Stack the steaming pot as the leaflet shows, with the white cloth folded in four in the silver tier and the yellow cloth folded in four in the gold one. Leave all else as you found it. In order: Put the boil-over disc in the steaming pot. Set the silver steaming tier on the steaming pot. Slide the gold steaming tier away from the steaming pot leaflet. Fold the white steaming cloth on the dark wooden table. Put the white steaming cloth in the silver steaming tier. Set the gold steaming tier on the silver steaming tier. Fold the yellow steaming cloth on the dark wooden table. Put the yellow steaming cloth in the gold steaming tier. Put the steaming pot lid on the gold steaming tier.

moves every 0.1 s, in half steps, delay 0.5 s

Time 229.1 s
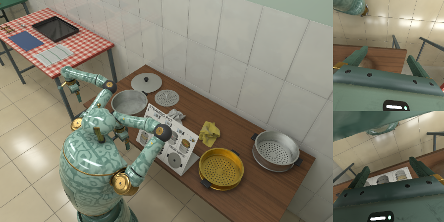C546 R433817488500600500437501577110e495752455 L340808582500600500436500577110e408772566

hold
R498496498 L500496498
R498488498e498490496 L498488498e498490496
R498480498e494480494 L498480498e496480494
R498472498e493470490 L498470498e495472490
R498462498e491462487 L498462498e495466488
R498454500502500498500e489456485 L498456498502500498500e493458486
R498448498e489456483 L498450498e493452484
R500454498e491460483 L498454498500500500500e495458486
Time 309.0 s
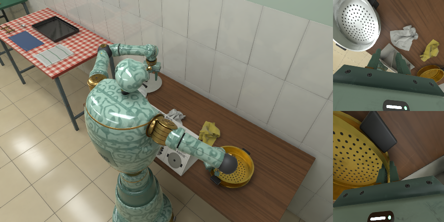C546 R570855464496599513403499475008e568748408 L475774589499600500597501478041e404724595

R563500524
R563500524
R563498522
R561498522
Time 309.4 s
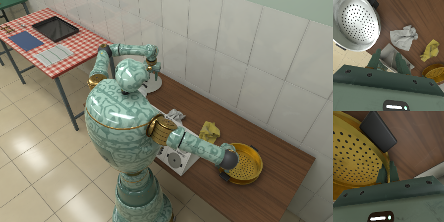C546 R585855470496599514403500475008e570749415 L475774589499600500597501478041e405724595

R557500521
R544500515
R527500508
R514498504
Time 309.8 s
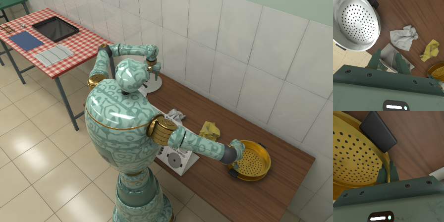C546 R599855475496599514403500474008e570753424 L475774589499600500597501478041e405724595

hold
hold
hold
R498500500500500502530
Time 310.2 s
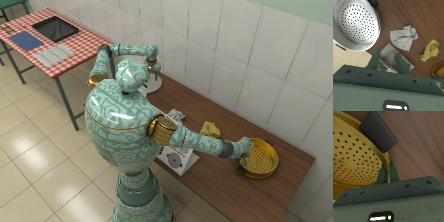C546 R611855480496599514403500474008e569758435 L475774589499600500597501478041e404724595

hold
hold
R500498498
R500492498
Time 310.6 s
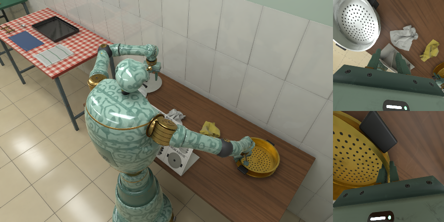C546 R613855481497599514403500474008e569759437 L475774589499600500597501478041e405724595

R500484498
R500468500
R500450500
R500442500e515454470
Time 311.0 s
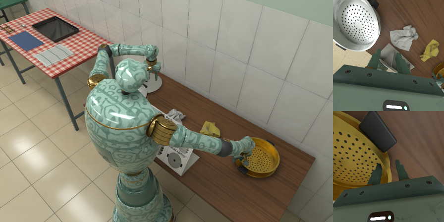C546 R613855481496599514403499474038e569759437 L475774589499600500597501478041e404724595

R500438500500500500500
R500448500
R500464500500500500500
R500478498
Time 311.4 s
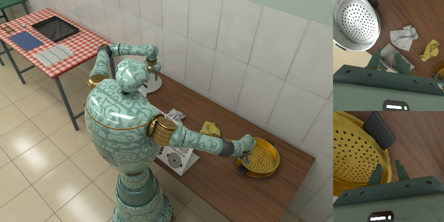C546 R613850481496599514403500474038e570756435 L475774589499600500597501478041e405724595

hold
R498498500
R498500500
hold
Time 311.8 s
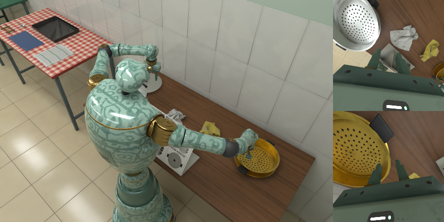C546 R613838481496599514403500474038e573747428 L475774589499600500597501478041e405724595

Re501492504
Re506482513
R500498502e507474517
R500498502e507474517
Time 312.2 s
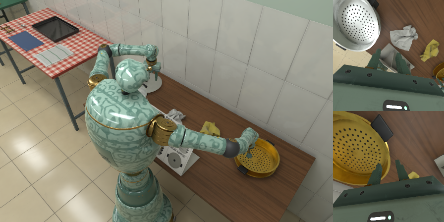C546 R613836481496599514403500474038e573746427 L475774589499600500597501478041e405724595

Re507472519
Re506472523
Re504474523
Re504476525
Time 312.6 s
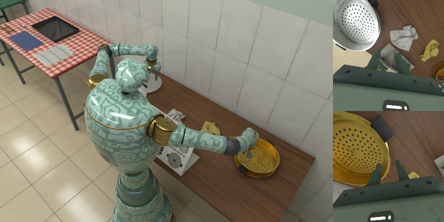C546 R613837481496599514403500475038e574744428 L475774589499600500597501478041e404724595

Re502474527
Re501478529
R500498500
Re500494510
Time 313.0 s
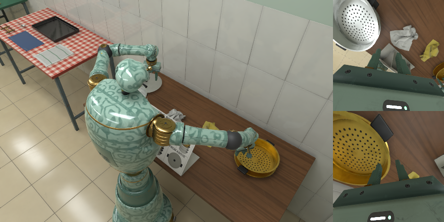C546 R613837481496599514403500475038e575738433 L475774589499600500597501478041e405724595

hold
hold
hold
R486498510500492498500
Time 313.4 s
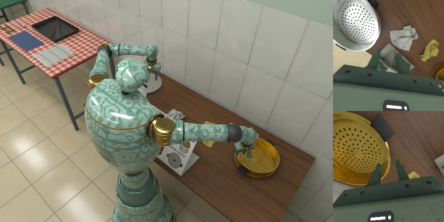C546 R613836481496599514403500475038e576733438 L475774589499600500597501478041e404724595

R472494522498482498500e500494498
R453490539498468498500e500496498
R437490555498458498503e500502502
R427488565498452498500e498504510
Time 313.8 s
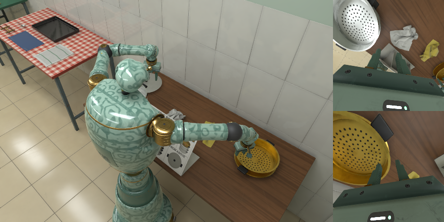C546 R613836481496599514403500475038e576732440 L475774589499600500597501478041e405724595

R424486569496448497500e497510518
R422484569496448497500e497516522
R422486569498448498500e496520528
R424488569498448498500e493512543
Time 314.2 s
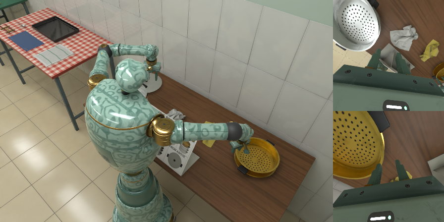C546 R605835487495599512410501457038e576731440 L475774589499600500597501478041e405724595

R422490567498448498500
R423492563501452496500
R424496557501456496500
R425502549500460498500
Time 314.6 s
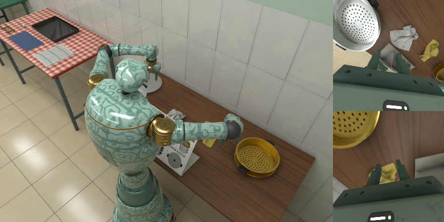C546 R589832503494600507433501426041e575733443 L475774589499600500597501478041e404724595

R428506545500462498500
R428508543500462498500e480506549
R426508543502462498500e475506557
R430508544502464498500
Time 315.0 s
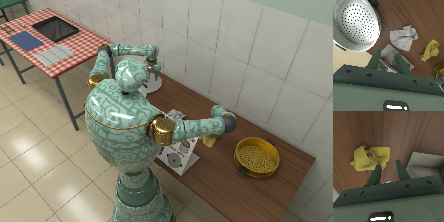C546 R572830517495600504466502406041e573735454 L475774589499600500597501478041e405724595

R428508543502464498500
R429508541501464496500
R430506544501462496500
R428506545502462498500
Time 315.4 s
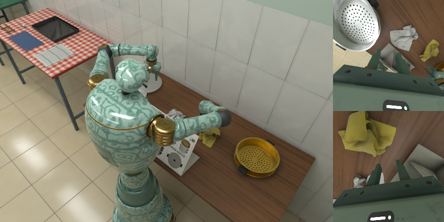C546 R556832527495600502496502400041e569737466 L475774589499600500597501478041e405724595

R429510541502464498500
R437520537502468498500
R451534531502474498500
R469556517500484498500e457540528
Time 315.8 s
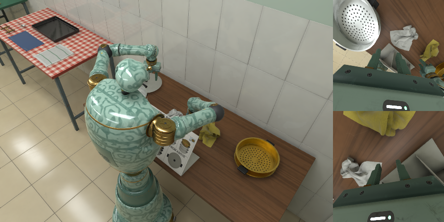C546 R540834537497600502525503403041e562739478 L475774589499600500597501478041e405724595

R485572508500492498500
R496562501502498500500
R500542498
R500520498
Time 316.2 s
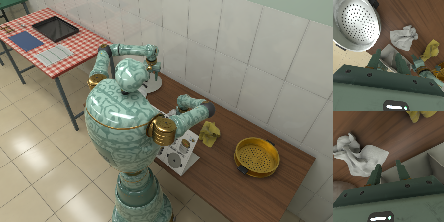C546 R526838546498600502549503413041e553744488 L475774589499600500597501478041e405724595

hold
hold
R504506501
R508514499
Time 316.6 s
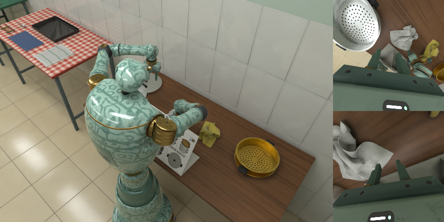C546 R523851548498600502554503416041e544754492 L475774589499600500597501478041e405724595

R511522498
R514530498
R514532500
R510530500
